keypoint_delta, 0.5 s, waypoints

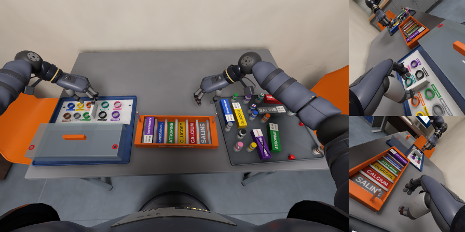R 136 554 423, -8 100 0, -100 -8 -4, 38, tips 15 20 125, 24 73 125, 7 74 126, -10 40 66, -21 39 60. L -374 554 426, 0 100 0, -100 0 -4, 34, tips 15 -23 124, 24 -71 125, 7 -71 125, -10 -40 66, -21 -39 59. Base. Head -1 58. Camera 1376, 0 85 53, 100 0 0

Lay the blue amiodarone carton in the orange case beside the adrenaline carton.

R595512545512496502521504499t500500500i500500500m500500500r500501499l500500500 L500500500505500500496500500t500500500i500500500m500500500r501500500l500500500 B500500500 E500500
